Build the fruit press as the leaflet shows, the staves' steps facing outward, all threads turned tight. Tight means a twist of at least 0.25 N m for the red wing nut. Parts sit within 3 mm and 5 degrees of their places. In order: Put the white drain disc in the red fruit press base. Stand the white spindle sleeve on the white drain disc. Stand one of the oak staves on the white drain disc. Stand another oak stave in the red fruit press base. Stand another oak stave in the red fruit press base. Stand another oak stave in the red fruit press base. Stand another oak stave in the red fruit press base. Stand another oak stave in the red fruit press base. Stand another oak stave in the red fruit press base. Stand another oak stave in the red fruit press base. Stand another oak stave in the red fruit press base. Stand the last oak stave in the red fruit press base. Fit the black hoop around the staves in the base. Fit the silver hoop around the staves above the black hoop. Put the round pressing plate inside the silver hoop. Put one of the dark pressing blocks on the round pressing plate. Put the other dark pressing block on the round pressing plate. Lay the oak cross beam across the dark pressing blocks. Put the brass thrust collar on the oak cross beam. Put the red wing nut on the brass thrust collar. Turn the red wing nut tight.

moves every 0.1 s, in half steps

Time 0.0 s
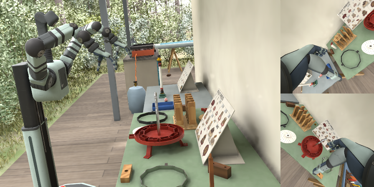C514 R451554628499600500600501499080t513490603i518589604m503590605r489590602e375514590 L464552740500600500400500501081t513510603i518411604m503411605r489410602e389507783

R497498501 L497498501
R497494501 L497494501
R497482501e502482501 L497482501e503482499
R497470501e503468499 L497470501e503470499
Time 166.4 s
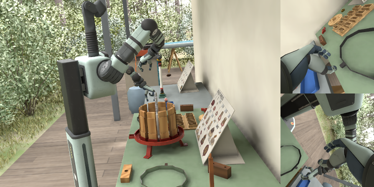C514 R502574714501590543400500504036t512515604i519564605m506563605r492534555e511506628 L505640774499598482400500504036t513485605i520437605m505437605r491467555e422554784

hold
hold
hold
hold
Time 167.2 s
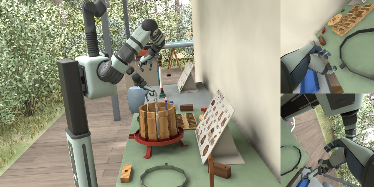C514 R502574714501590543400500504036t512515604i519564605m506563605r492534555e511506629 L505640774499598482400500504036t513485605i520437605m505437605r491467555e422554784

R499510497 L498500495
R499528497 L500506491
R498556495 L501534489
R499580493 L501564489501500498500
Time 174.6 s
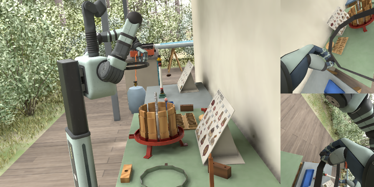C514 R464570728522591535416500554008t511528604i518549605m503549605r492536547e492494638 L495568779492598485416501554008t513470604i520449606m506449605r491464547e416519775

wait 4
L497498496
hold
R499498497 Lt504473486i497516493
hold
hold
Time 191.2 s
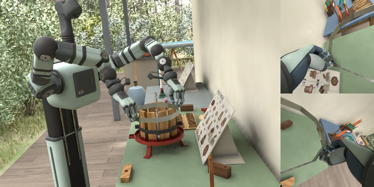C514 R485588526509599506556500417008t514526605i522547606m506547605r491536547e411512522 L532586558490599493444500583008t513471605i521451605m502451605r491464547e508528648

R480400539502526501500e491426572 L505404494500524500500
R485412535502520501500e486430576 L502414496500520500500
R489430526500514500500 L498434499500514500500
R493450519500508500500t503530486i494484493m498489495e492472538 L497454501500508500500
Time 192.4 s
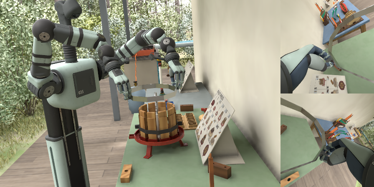C514 R482570533509599505543501410008t513527604i521547606m504547605r491536547e407496539 L533568557489599495457500590008t511471604i517450606m504450605r491464547e503519647

B493515501
B489526502
B485536503
Rt503529486i495483491m501488493 L501494516 B481544503
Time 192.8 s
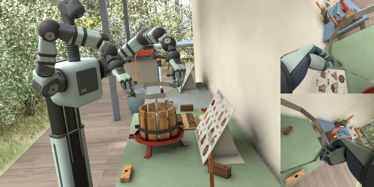C514 R484570543509599506543501410008t513527604i521547606m503548606r491536547e409496551 L535568568490599495457500590008t511471604i517450606m504450605r491464547e505519659

R500494509 B477551504
B475556504
Ri494483492m499490495 B475559504
B474560504
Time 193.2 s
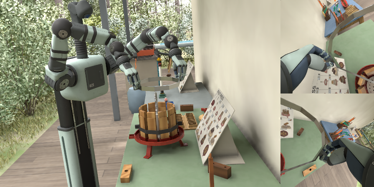C514 R490569574509599505544501410008t514526604i523547605m506547605r491536547e415496576 L541568600490599495455500590008t511471604i517450606m504450605r491464547e509519685

B474559504
B476555504
B478550504
B481544503
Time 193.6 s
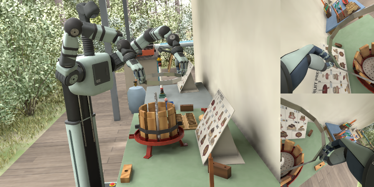C514 R496569601509599505545501411008t514527604i523547605m506547605r491536547e420496602 L547568628490599494454500589008t511471604i517450606m504450605r491464547e513519712

B485536502
B489526502
B493515502
Ri493482491
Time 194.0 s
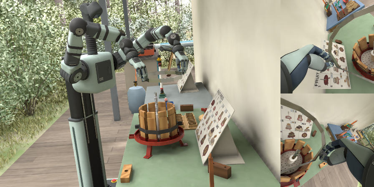C514 R498569612509599505546501411008t514527604i523547605m506547605r491536547e423496615 L549568639490599494454500589008t511471604i517450606m504450605r491464547e515519726

hold
hold
hold
hold
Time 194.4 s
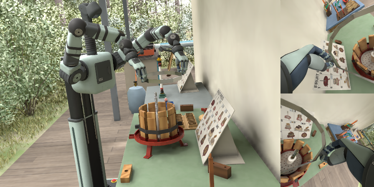C514 R498570611509599506546501411008t513527604i520548606m506548605r491536547e423496615 L548568637490599495454500589008t511471604i517450606m504450605r491464547e515519726

hold
hold
hold
hold
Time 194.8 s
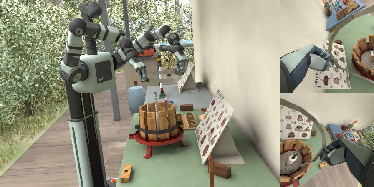C514 R498569611509599505546501411008t513527604i520548606m506548605r491536547e423496616 L548568638490599494454500589008t511471604i517450606m504450605r491464547e515519726

R484498501500504500500 L487498494500504500500
R470504507500510500500 L479504489500510500500
R453528514500520500500 L469528478500520500500
R443554520500528500500e517498520 L464554464500530500500
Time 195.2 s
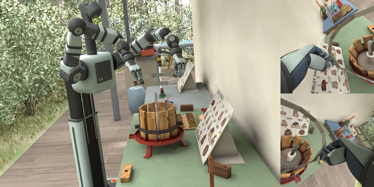C514 R491574613510599504536501407008t513527604i520548606m506548605r491536547e422495616 L544573634489599496464500593008t511471604i517450606m504450605r491464547e515520724

R451572527500536500500e539500538 L472572457500536500500
R463578533500540500500e563512545 L482578455498538499500
R477582538500538500500e574520553 L489582459497538501500
R484580537500536500500e576526558 L491582464499536502500
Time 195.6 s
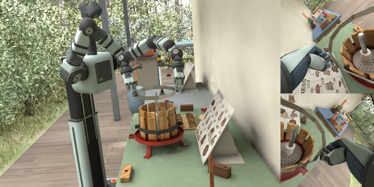C514 R484592620510599501509500400008t513527604i520548606m506548605r491536547e433497626 L541590624487599499492500600008t511471604i517450606m504450605r491464547e517530714

R490566529500528500500 L492566476498528499500
R493550519500518500500 L492550485498518499500
R493532510500510500500t502529487i496482492 L493532492500510500500
R496518504 L496518496
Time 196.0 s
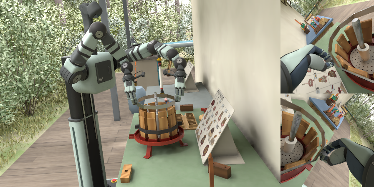C514 R483601623510599500497500400008t513527604i521548606m506548605r491536547e444502632 L540600621487599500504501600008t511471604i517450606m504450605r491464547e517538707

R496506503
hold
L496498503
hold
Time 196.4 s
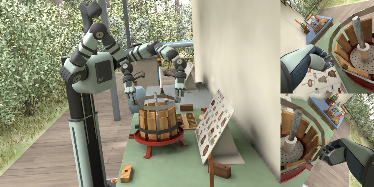C514 R483603624510599500496500400008t514527604i523547606m506547605r491536547e445503632 L540601621487599500504501600008t511471604i517450606m504450605r491464547e517539707

hold
Ri493482491m499491496
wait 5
R496498500
hold
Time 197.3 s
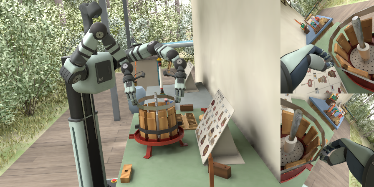C514 R483603624510599500496500400008t514527604i521548606m506548606r491536547e445503632 L540602621487599500504501600008t511471604i517450606m504450605r491464547e517539707

hold
R497498501
hold
R497500501498498499500 L496498503496500498500
R496504498492498498500 L497500505492498498500
R494508499492498494500 L495494506492496494500
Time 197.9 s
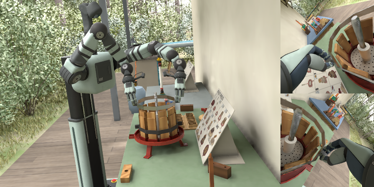C514 R483603623510599499497499400008t514527604i521547606m506548606r491536547e446504633 L540602621488599498504502600008t511471604i517450606m504450605r491464547e518539709

R492512503496498485500 L493482505496498487500t503472487i500516493
R490518502497498483500 L490482502497500483500
R489522499498500486500 L487494500498500486500
R494522499500500491500 L494506499500500491500
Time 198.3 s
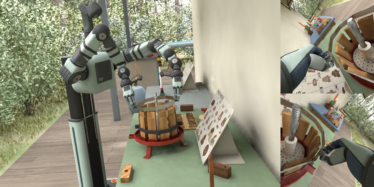C514 R482607623521598495497496400008t514527604i521547606m506548606r491536547e448506634 L539600621498600495503506600008t511471604i517450606m504450605r491464547e519536713

R504518500 L504510500
R506514501 L506516501
R502512501499500502500 L504518502499500502500
R499510502499500506500 L499522502499500506500
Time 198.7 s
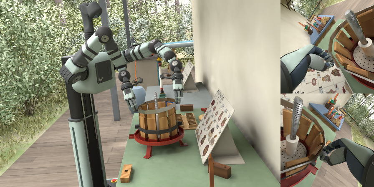C514 R483611623522597495497496400008t514527604i521547606m506548606r491536547e451509635 L540603621500600495503505600008t511471604i517451606m504450605r491464547e519538712

R497506501501500512500 L499526502501500512500
R497504501501498512500 L497528501501500512500
R497506501501498512500 L497530501501500512500
R497506501500500509500 L497526501500500509500
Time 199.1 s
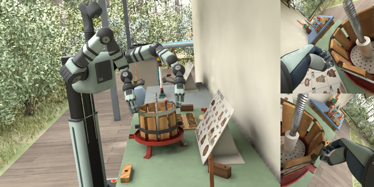C514 R483613623513599496498496400008t514527604i521547606m506548606r491536547e452511635 L540610621491599495502505600008t511471604i517451606m504450605r491464547e520543710

R497506501 L497516501
R496504503 L496506503
R496502503
hold
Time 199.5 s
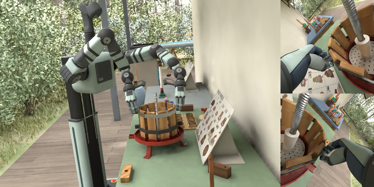C514 R483614623511599495498495400008t514527604i521547606m506548606r491536547e453511635 L540613621489599495502505600008t511471604i517450606m504450605r491464547e520545710

hold
R497500501t501522491i496485493m499493496 Lt502478491i500513495m500510496
R497498501t500508498i499495498m499497499 L497494501t500492498i500504499m500503499
Rt500499500i500501500m500501500 L497478501t500501500i499500500m500499500
R497496501 L497460501i499499500
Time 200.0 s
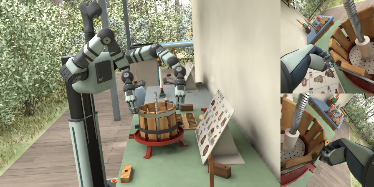C514 R483614623511599496498496400011t514525605i522549606m506549606r491536547e453511635 L540610621489599495502505600012t511473605i517449606m504449606r491464547e520544710

R497480501i499501500m500501500 L503454508
R496458498t500500499m500501500 L510460521501496503500t500500499i500499500m500499500
R496434487502496501500t500498500i500503500m500503500 L526486547500488504500t501504500i501496500m500496500r500501504e513498536
R496416471501490503500t500494500i500508500m500507500r500499503 L544508569500480504500t501507500i502493500m501492500r500502505e522512558
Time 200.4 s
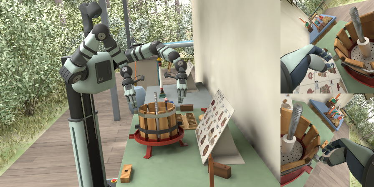C514 R482606622511599496499496400013t514525604i521550606m506550606r491536547e447505634 L543604626488599495498505600013t511473604i517448606m504447606r491465547e521540715

R496418442501482503500t499492500i500510499m500509499r500499504 L555526586501470507500t501510500i502490499m501490499r500502506e524520572
R493430411500478504500t499491500i499511499m499511499r501499504 L562532596500464509500t501511500i501489500m501489500r500501505e521522578
R492444391502476505500t499490500i499510500m499511500r501499505 L564536599499458511500t501511500i501489500m500489500e517526582
R491454384502474505500t500490500i499511500m499511500r500499505 L562536598498454513500t501511500i501489500m500489500r500500502e511528581
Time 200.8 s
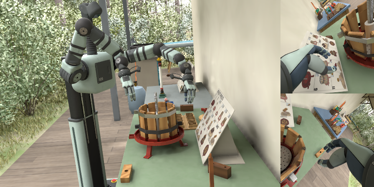C514 R482590601508600499517498401039t512513604i520564605m506564605r492534552e429497620 L559612649482598489467505594041t512487604i519434606m505433605r491466554e525544733

R489460383500472504500t500489500i500511500m500511500 L562536598496450512500m500494500e505528574
R489460383499472506500i500508500m500508500r500500502 L562538600496448512500e501528570
R491458384499470506500t500496500 L563538601495448511500i500499500e497536568
R492458382499470506500 L563540601492446512500e493536559
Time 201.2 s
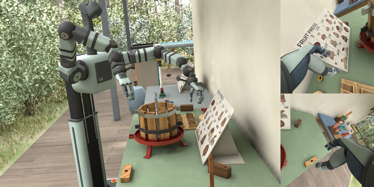C514 R480581576504600501538500407057t513504605i520574605m505574605r492534555e412498605 L573620670480595477433503574052t513493604i520428605m505429605r491467555e525551750

R492460382497472505500 L562542600492446512500e492532556
R492460386498474504500 L561542598491448509500
R491464393498478504500 L562544600490448506500
R492472404498484504500 L559548597490450506500
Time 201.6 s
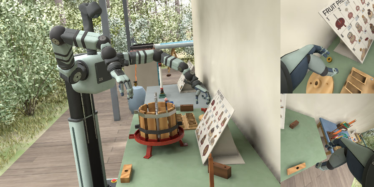C514 R479573551500600501553501415057t513504604i520574605m505574605r492534555e404503598 L587630691485592463409502542052t513493604i520428606m505429605r491467555e523558761

R494484428499488502500 L557550596489454504500
R496496451499492502500 L556554593490458502500
R496504473 L552560584492464503500
R497506487498498499500 L542560568493470501500
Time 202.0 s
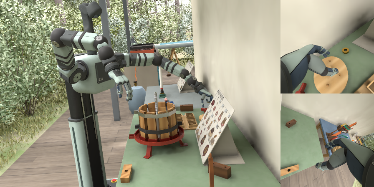C514 R478573542499600500557501418057t513504604i520574605m505574605r492534555e405506595 L598641708493589455401501517052t513493604i520428606m505429605r491467555e521565764

R497506496 L526554547496478500500
L512544529496486498500
L504530511498494499500
L500518504500498500500
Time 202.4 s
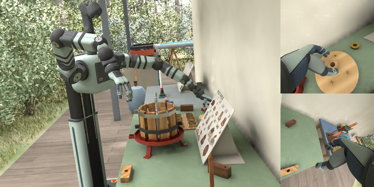C514 R478573541499600500558501418057t513504604i520574605m505574605r492534555e405506594 L603651715498587451400501505052t513493604i520428606m505429605r491467555e521573761

hold
hold
hold
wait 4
L496498498
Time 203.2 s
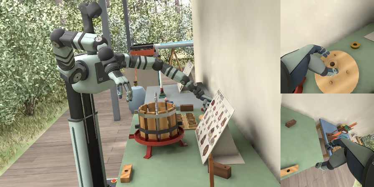C514 R479573541499600500558500418057t513504604i520574605m505574605r492534555e405506594 L603652715498587452400501505052t513493604i520428606m505429605r491467555e521574761

hold
hold
hold
L496512498t500496500i500503500m500504500
L495528497497498501500t500494500i500504500m500505500
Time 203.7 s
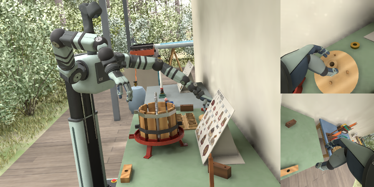C514 R478573541499600500558500418057t513504604i520574605m505574605r492534555e405506594 L603653715498587452400501505051t513492604i520429606m505429605r491467555e521574760

L495532497i500504500m500505500
L496526498t500495500i500505500m500505500
L497514501t500496500i500505500m500505500
L497504501t500496500i500505500m500505500
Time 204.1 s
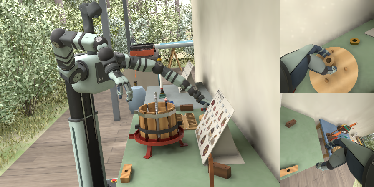C514 R479573541499600500558501418057t513504604i520574605m505574605r492534555e405506594 L602659714498587451400500504038t513486604i520435606m505436605r491467555e521579757

Lt500496500i500506500m500505500
Lt500496500i500506500m500505500
Lt499496500i500506500m500500499
Lt499501500i500506500
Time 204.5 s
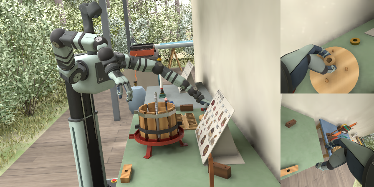C514 R478573541499600500558500418057t513504604i520574605m505574605r492534555e405506594 L602659714498587451400501504031t513483605i520441606m505439606r491467555e521579756

Lt500494499i499504499m500505499
Lt501487497i499506498m500508498r500500498
Lt501490498i499503498m500505499
Lt501489498i499504499m500505499r500500497
